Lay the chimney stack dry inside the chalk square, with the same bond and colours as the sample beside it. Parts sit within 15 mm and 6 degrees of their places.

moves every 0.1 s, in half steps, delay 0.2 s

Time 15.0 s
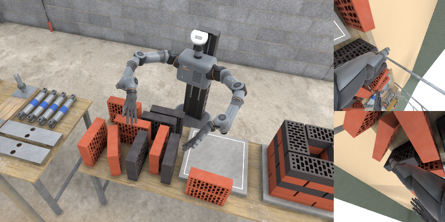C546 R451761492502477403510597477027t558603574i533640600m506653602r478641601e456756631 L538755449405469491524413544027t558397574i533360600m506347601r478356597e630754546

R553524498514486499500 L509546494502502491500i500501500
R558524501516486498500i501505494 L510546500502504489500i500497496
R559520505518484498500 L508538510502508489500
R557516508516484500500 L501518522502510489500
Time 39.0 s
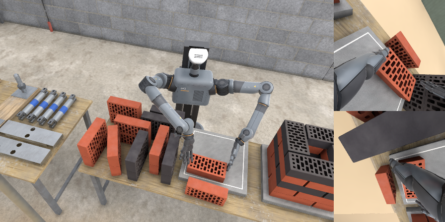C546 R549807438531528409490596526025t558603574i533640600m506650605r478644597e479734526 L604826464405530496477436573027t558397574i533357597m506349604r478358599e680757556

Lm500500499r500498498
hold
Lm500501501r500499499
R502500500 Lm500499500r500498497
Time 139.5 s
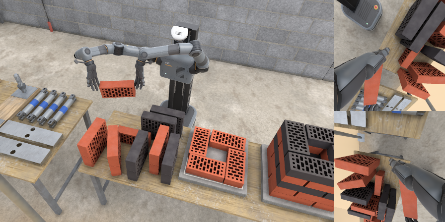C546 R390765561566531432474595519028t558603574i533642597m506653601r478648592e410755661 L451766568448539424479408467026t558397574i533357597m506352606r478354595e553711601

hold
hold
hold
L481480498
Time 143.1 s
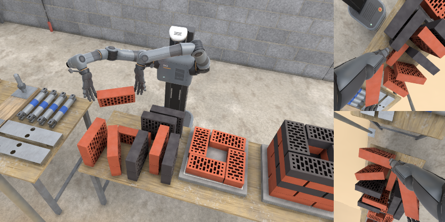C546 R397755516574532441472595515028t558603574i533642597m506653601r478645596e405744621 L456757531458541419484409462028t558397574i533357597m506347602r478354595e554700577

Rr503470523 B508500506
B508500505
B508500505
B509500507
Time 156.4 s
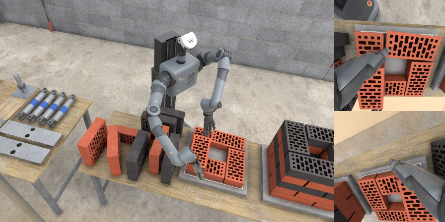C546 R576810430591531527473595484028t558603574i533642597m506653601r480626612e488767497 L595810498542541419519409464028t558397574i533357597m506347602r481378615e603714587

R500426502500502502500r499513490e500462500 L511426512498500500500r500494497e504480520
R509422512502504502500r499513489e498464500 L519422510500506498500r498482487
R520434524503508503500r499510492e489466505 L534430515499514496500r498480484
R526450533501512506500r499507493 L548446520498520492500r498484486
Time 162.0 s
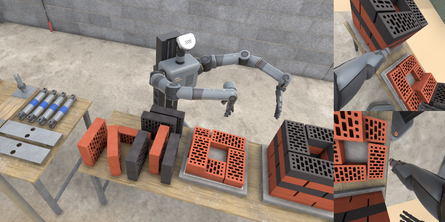C546 R622778503561557445484577562028t558603574i533642597m506653601r478644597e511733513 L679776525414544476451438561028t558397574i533357597m506347602r478356597e655744621

B500500426
B500500422
B500500419
R498500500 B500500418
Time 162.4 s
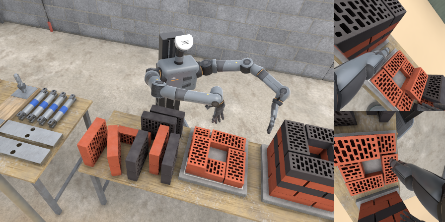C546 R594778485548557433498577564028t558603574i533642597m506653601r478644597e487733519 L654776494411544495465438570028t558397574i533357597m506347602r478356597e652744592

B500500417
B500500416
B500500416
L498500500 B500500417
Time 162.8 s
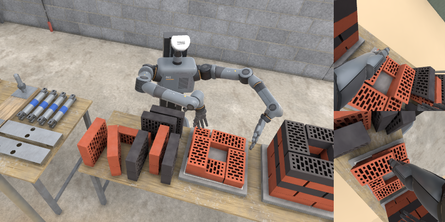C546 R558778473530557423514577562028t558603574i533642597m506653601r478644597e463733532 L618776466412544517484438577028t558397574i533357597m506347602r478356597e641744562

B500500418
B500500420
B500500423
B500500427
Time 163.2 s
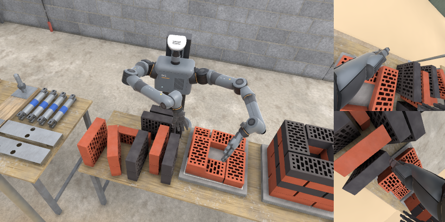C546 R515778470508557418530577556028t558603574i533642597m506653601r478644597e443733550 L572776447420544541506438578028t558397574i533357597m506347602r478356597e622744535

L502498502 B500500432
B500500437
B500500442
B500500447
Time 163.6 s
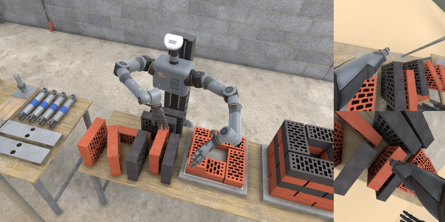C546 R484778475490557418542577548028t558603574i533642597m506653601r478644597e430733569 L534776441431544557522438575028t558397574i533357597m506347602r478356597e602744517

R502500500 B500500454
L502500500 B500500460
B500500467
B500500474
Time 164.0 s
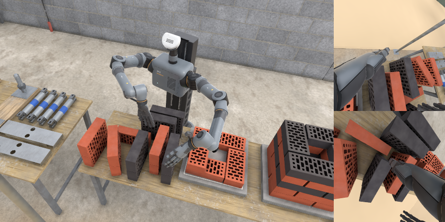C546 R463778483478557421548577542028t558603574i533642597m506653601r478644597e423733584 L508775442440545566533438571028t558397574i533357597m506347602r478356597e586744507

R502498500 L502500502 B500500482
R504498499500498500500 L504500501 B500500489
B500500495
B503500491
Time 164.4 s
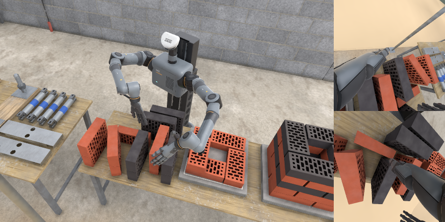C546 R455778487474557422551577539028t558603574i533642597m506653601r478644597e421733590 L497776443444545570537438569028t558397574i533357597m506347602r478356597e579744504

B507500479
R496502501 L496500499 B511500463
L490500500 B514499449
R492502502 B517499439
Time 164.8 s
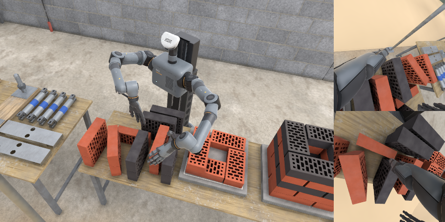C546 R447778489470557423552577536028t558603574i533642597m506653601r478644597e418733594 L486776443448544573541438567028t558397574i533357597m506347602r478356597e571744499

R495500503500502500500 B519499433
L498500500 B521498429
B522498427
B521498429
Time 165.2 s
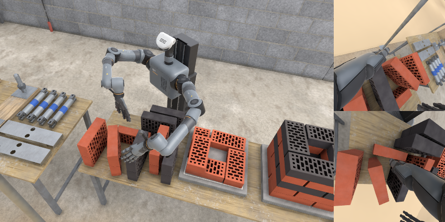C546 R419778500456557430558577526028t558603574i533642597m506653601r478644597e409733610 L451775448461544581552438559028t558397574i533357597m506347602r478356597e540744486

B520498434
B518499441
B515499451
R503498497 L504498499 B511499463
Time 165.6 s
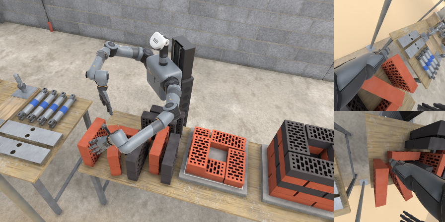C546 R386778522441557442563577512028t558603574i533642597m506653601r478644597e403733629 L404776463482544588564438545028t558397574i533357597m506347602r478356597e505744480

L506498499 B507499475
L506498499
R506498499500498500500 L507498496
hold
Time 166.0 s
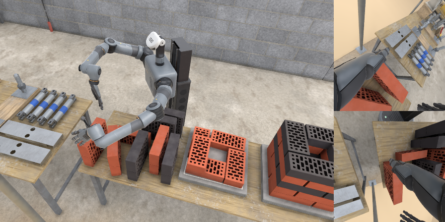C546 R376778530437557447564577507028t558603574i533642597m506653601r478644597e402733636 L390776471489545589567438540028t558397574i533357597m506347602r478356597e492744480

hold
L497500503
hold
R500500500
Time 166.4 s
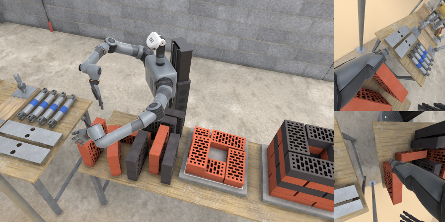C546 R378778529438557446564577508028t558603574i533642597m506653601r478644597e402733635 L391775470488544589567438540028t558397574i533357597m506347602r478356597e493744480

hold
hold
hold
R498508498 L494508499
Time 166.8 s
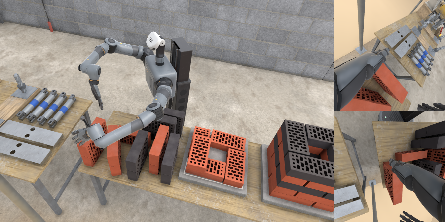C546 R377778529438557446564577508028t558603574i533642597m506653601r478644597e402733635 L391775470488544589567438540028t558397574i533357597m506347602r478356597e493744480

R497518497 L489518498
R495528497 L489528496
R495530497 L490532494500500500500
R498528498 L493530497
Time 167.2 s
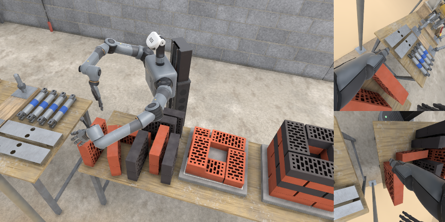C546 R377782529438557447564577508028t558603574i533642597m506653601r478644597e401735635 L389779470488544589567438540028t558397574i533357597m506347602r478356597e490746480

R500526500 L496524499
L498514500
R500504500
L502500500
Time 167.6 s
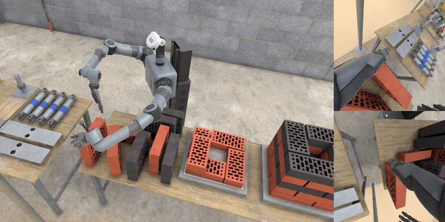C546 R376787529438557446563577508028t558603574i533642597m506653601r478644597e401737634 L388784470489544589568438540028t558397574i533357597m506347602r478356597e489748479

hold
hold
hold
R500510500 L500508502
R500522500 L500520502
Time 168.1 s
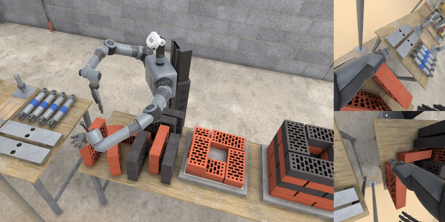C546 R376787529438557446564577508028t558603574i533642597m506653601r478644597e401737634 L388784469488544589568438540028t558397574i533357597m506347602r478356597e489748479

R500536500 L500534500
R500544500 L500542500
R500544498 L501542504502500498500
R499538496498502500500 L503538505502502498500
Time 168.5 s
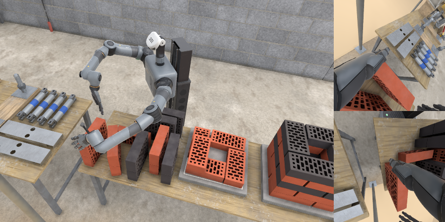C546 R376794529437557447563577508028t558603574i533642597m506653601r478644597e400740634 L388791469488544589568438540028t558397574i533357597m506347602r478356597e490750479

R494526491496504501500 L505526511506506499500
R488512484492506502500 L508514519512508497500
R483502477488510503500 L510504528517512494500
R480496474486512503500 L514498534521516493500
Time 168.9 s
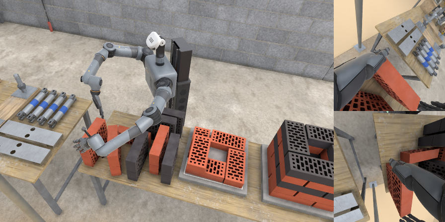C546 R375800527436555447563577504028t558603574i533642597m506653601r478644597e399743633 L389797471492541591568436535028t558397574i533357597m506347602r478356597e489753479

R480492476486512503500 L512498536519516492500i500501501r500501501
R482492473486512501500r501493508 L511500539519516492500i500503504m500504505
R488488472r501489515 L512498534i499506508m500509511r501506509
R492482475488514501500r502486520 L511494532513512495500i499508512m500511515r501509512
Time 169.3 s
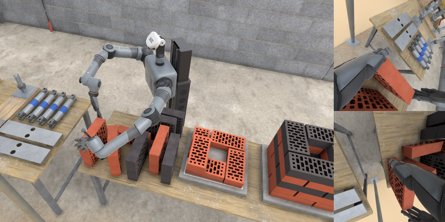C546 R371800524434552446562578498028t558603574i533642597m506653601r477655581e399745632 L391796474499533594568431525036t558397574i534350586m506339590r477347585e486755479

R495472479485518499500r502485522 L509486531i499510513m500512516r501510514
R496464480r502481526 L509476531512510497500i499510514m500513517r501511515e492494502
R494458483485522497500m500498503r502482526 L507470531i499509512m500513517r502513517e495490503
R493460487r503477530 L505468534511510502500i499510512m500514518r502515518
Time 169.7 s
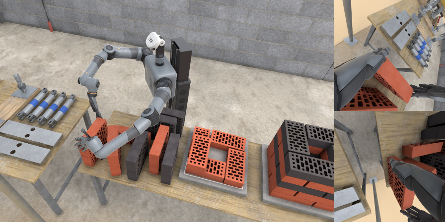C546 R371799522436552444563578501029t558603574i533642597m506655599r477657577e400745631 L391795474500532595568430524036t558397574i534350586m506339590r477347585e487754479

R493468489m500497504r503475532 L504476538i499511514m500515519r502516519
R491476488483524496500r503473533 Li498512515m500515518r502517520
Rm500498502r503471533 Li498513515m500515517r502518520
R490478484483524496500r503470534 L504488538512514499500i498514515m500517519r502519521
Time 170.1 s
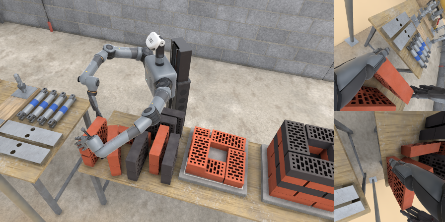C546 R371796522436552444562578501028t558603574i533642597m506653601r477656579e400744631 L391792474498533594568431525034t558397574i534352589m506341593r477349588e487752479

Rm500499501r504468534 Li498515516m500517518r502520520
Rm500499501r504466535 Li498517517m500518518r502521521
Rr504464535 L507488541i498517517m500519519r502522521
Rr504463536 Li498515515m500519519
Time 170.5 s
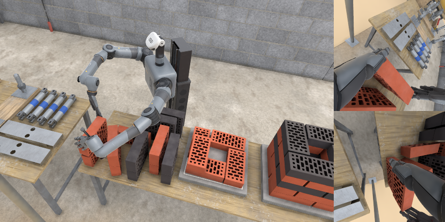C546 R372797523437553444563578502028t558603574i533642597m506652602r477654582e400744631 L391792473498534594568432526031t558397574i534355593m506344597r478352592e487752479

Rr504462536 Li498516515m500519518
Rm500501499 Li498516515m500520518
R487474480 L506486546i498516515m500521519r502521519
R487458480 L506470546i498516515r502521519
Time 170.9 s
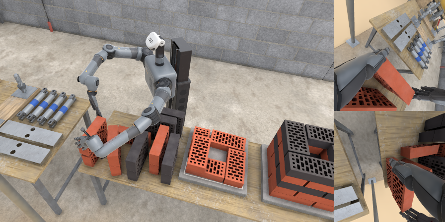C546 R372797523438553443563577503027t558603574i533642597m506652603r477653585e400744632 L391792472497534594568432527029t558397574i533357596m506345599r478354594e487752479

R488438482m500501499 L508450545m500521519r502522519
R488416484 L508424545r502522519
R491398486 L508408545i498514513r502522519
R491384486 L508392543
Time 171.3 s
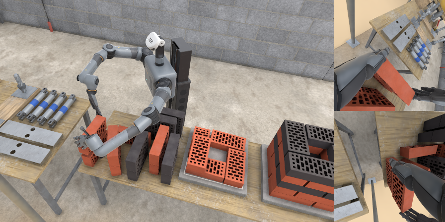C546 R372789523438554443563577504028t558603574i533642597m506653601r477653585e400741632 L391784472497534594568432527028t558397574i533359598m506347601r478355596e487750479

R491382486481530498500 L508388543516514498500m500520518
R490392484482528500500 L506396544518510496500i498512511e476474512
R490408484482526500500 L504410544519506494500i499511510e482476512
R488428482482524502500 L502430545523500491500
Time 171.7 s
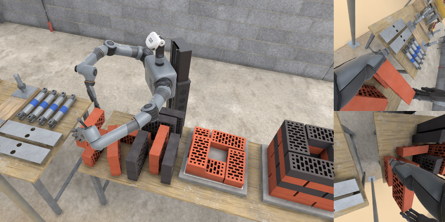C546 R372772524438553443563578504028t558603574i533642597m506653601r477651587e403734631 L391767472496534594568432528027t558397574i533360599m506348602r478356597e485744481

R488446482482522502500r504464531 L500448545524494490500i499510509m500519516
R489464480482518504500 L498464546526488488500i499509508
R489472478482518504500 L496468544528482488500
R489474480482516504500r504467528 L496472544530480487500i499505504
